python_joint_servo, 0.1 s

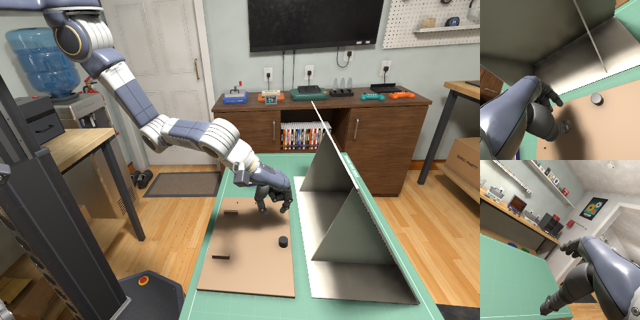R joints 59 96 -135 128 -23 -74 127, 485 -237 250, 64 -5 -77, 76 -6 64, 96, tips 15 -12 123, 21 106 124, 4 106 125, -13 107 122, -28 104 102. L joints 14 30 -35 74 -13 -77 55, 589 204 59, 0 0 -100, -82 -57 0, 16, tips 15 -25 124, 15 -69 125, 6 -43 74, -10 -40 66, -21 -39 60. Torso joints 689. Base. Camera 734 -234 471, -40 77 -49, 90 43 -7
right.servo_j([1.038, 1.679, -2.361, 2.235, -0.397, -1.290, 2.213])
right.gripper.move(0.096)
right.move_thumb(0.015, -0.012, 0.123)
right.move_index(0.021, 0.106, 0.124)
right.move_middle(0.004, 0.106, 0.125)
right.move_ring(-0.013, 0.107, 0.122)
right.move_little(-0.028, 0.104, 0.102)
left.servo_j([0.253, 0.527, -0.612, 1.289, -0.232, -1.339, 0.962])
left.gripper.move(0.016)
left.move_thumb(0.015, -0.025, 0.124)
left.move_index(0.015, -0.069, 0.125)
left.move_middle(0.006, -0.043, 0.074)
left.move_ring(-0.010, -0.040, 0.066)
left.move_little(-0.021, -0.039, 0.060)
torso.move(0.689)
base.move(0.000, 0.000, 0.000)

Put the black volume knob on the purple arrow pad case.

right.servo_j([1.038, 1.680, -2.361, 2.236, -0.398, -1.291, 2.213])
left.servo_j([0.122, 0.644, -0.603, 1.116, -0.198, -1.315, 1.047])
left.move_index(0.015, -0.068, 0.125)
left.move_middle(0.006, -0.044, 0.073)
